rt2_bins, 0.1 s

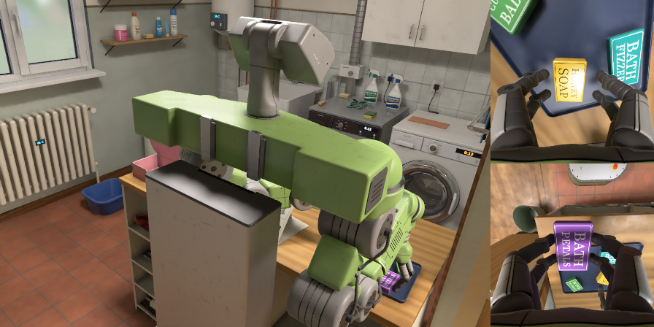R 428 -202 959, 0 0 -100, 0 100 0, 49, tips 18 -31 146, 18 35 147, -18 33 147, -18 -32 146. L 603 -72 887, 0 0 -100, -95 32 0, 70, tips 18 43 147, 18 -43 147, -18 -44 146, -18 43 147. Base. Camera -541 -412 1739, 71 55 -43, 63 -78 4

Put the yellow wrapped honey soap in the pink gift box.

0 128 128 128 128 128 128 185 128 128 128 128 128 128 128 128 128 128 128 128 128 128 123 128 128 128 112 128 128 128 128 128 128 128 128 128 128 128 128 128 128 128
